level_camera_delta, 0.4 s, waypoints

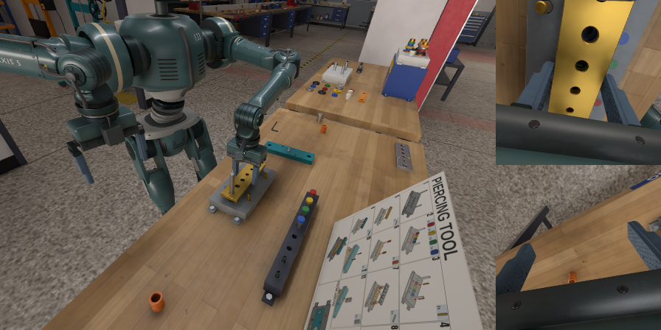R -271 343 425, -1 100 0, 68 1 74, 110. L 21 489 580, 0 100 0, -89 0 46, 56. Base. Camera 549, 4 61 79, 100 -6 0

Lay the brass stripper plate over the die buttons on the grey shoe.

R500499500 L500500500500500500515 B500500500
